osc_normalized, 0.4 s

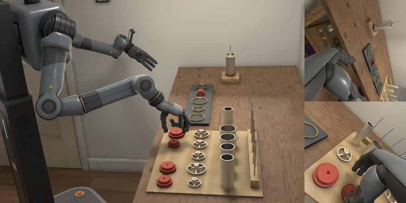R 327 -530 69, -1 0 -100, 75 -66 0, 52, tips 17 12 123, 27 81 124, 6 81 125, -13 40 67. L 632 95 137, -33 -94 3, -68 26 68, 96, tips 17 13 122, 29 -106 123, 6 -107 125, -18 -107 121. Base. Camera -513 -1656 821, 50 76 -41, 81 -58 -8

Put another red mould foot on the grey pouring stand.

[-0.085, -0.062, 0.000, 0.000, 0.000, 0.000, -0.10, 0.000, 0.000, 0.000, 0.000, 0.000, 0.000, 0.000, 0.000, 0.000, 0.000, 0.000, 0.000, 0.000, 0.000, 0.000, 0.000, 0.000, 0.000, -1.00, 0.000, 0.000, 0.000, 0.000, 0.000, 0.000, 0.000, 0.000, 0.000, 0.000, 0.000, 0.000, 0.000, 0.000, 0.000]
